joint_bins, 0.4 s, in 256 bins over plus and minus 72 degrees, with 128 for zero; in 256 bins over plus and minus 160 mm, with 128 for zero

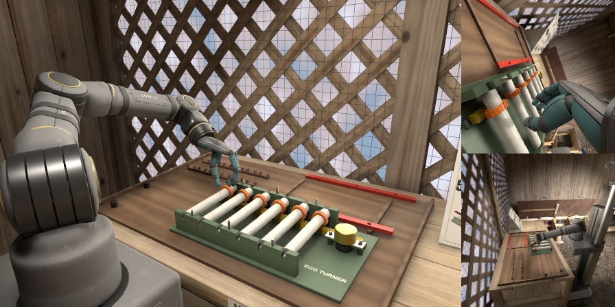R joints -65 71 -68 81 13 82 80, 465 49 957, -31 -27 -91, 16 -96 23, 25, tips 13 19 105, 18 57 105, 4 57 105. Torso joints 593. Base. Camera -118 -438 1300, 74 59 -34, 61 -79 -4

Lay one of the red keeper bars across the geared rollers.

140 96 134 161 124 58 79 82 128 129 128 128 128 128 128 128 128 128 128 128 128
